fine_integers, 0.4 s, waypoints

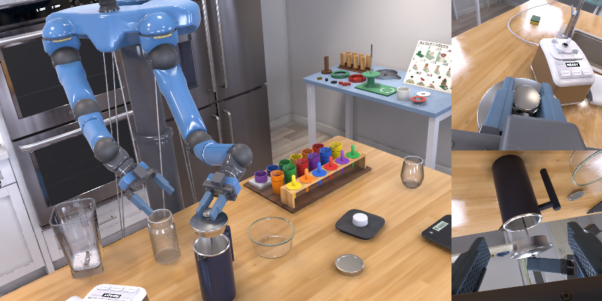R 602 389 288, 13 73 -67, -96 27 12, 94. L 663 566 301, 92 -20 -34, -22 -98 0, 31. Base. Camera 1701 1037 1049, -84 -32 -44, -30 95 -11
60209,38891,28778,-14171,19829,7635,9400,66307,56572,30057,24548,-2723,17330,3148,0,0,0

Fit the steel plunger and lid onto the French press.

60316,38995,28709,-14177,19846,7633,9400,66410,56628,28786,24667,-2712,17148,997,-11,14,-5
